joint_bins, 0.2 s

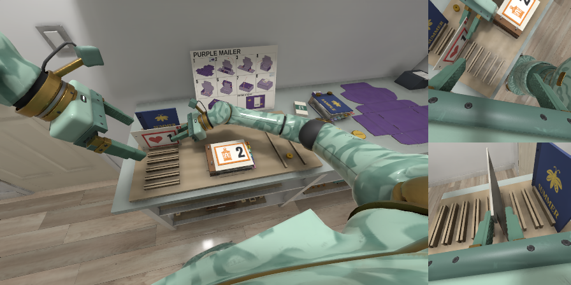R joints 63 35 -69 87 -79 42 -71, 554 -17 87, 19 89 -41, 98 -20 4, 21. L joints 121 44 -96 121 130 -73 16, 416 68 266, 8 -46 -88, -99 -17 0, 110. Torso joints 296. Base. Head -21 51. Camera 154 -27 505, 58 -22 -78, -36 -93 0

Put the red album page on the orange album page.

128 128 128 128 128 128 128 12 128 128 128 128 128 128 128 255 128 128 128 128 128 128
